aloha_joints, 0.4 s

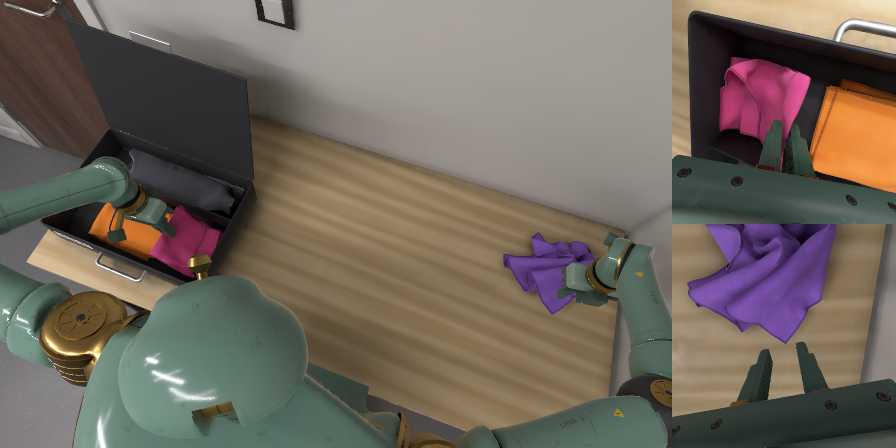R joints 102 59 -122 67 -99 78 -26, 515 -503 888, -1 -1 -100, 16 -99 1, 30. L joints 78 91 -96 118 115 -71 40, 331 392 883, 0 -29 -96, 0 96 -29, 8. Torso joints 330. Base. Camera 76 -100 1838, 39 13 -91, 36 -93 2
[1.353, 1.593, -1.670, 2.051, 2.002, -1.235, 0.705, 0.07, 1.781, 1.026, -2.124, 1.177, -1.722, 1.361, -0.455, 0.27, 0.330, 0.000, 0.000, 0.000]

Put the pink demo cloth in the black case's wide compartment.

[1.308, 1.585, -1.701, 1.925, 2.065, -1.158, 0.510, 0.06, 1.781, 1.026, -2.124, 1.177, -1.722, 1.361, -0.455, 0.27, 0.330, 0.000, 0.000, 0.000]
